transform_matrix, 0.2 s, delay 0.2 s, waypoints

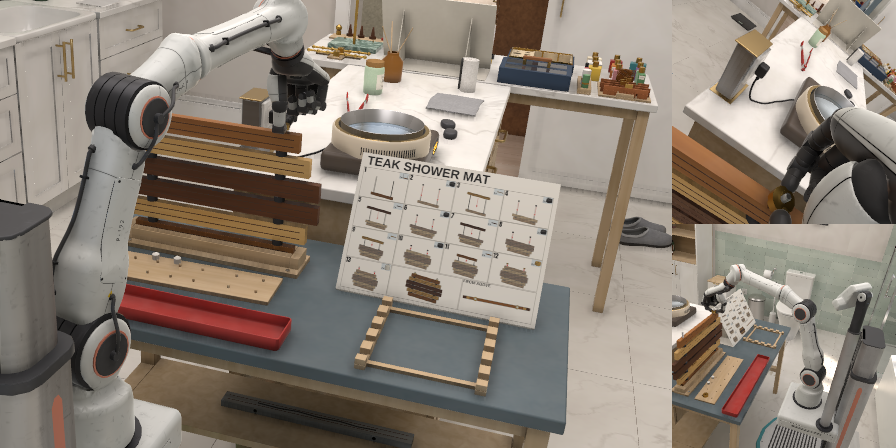R 702 -94 313, 0 -1 -100, 100 2 0, 9, tips 24 44 155, 26 86 156, 9 64 98, -14 59 88, -31 58 79. Base. Camera -880 -625 856, 88 23 -41, 28 -96 7
matrix: -0.018 1.000 -0.004 0.702 1.000 0.018 -0.010 -0.094 -0.010 -0.004 -1.000 0.313; gripper: 0.009; thumb: 0.024 0.044 0.155; index: 0.026 0.086 0.156; middle: 0.009 0.064 0.098; ring: -0.014 0.059 0.088; little: -0.031 0.058 0.079
base: 0.000 0.000 0.000

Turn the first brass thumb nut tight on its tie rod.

matrix: -0.018 1.000 -0.004 0.702 1.000 0.018 -0.011 -0.093 -0.011 -0.004 -1.000 0.314; gripper: 0.017; thumb: 0.018 0.040 0.155; index: 0.031 0.090 0.156; middle: 0.009 0.064 0.097; ring: -0.014 0.059 0.087; little: -0.031 0.058 0.078
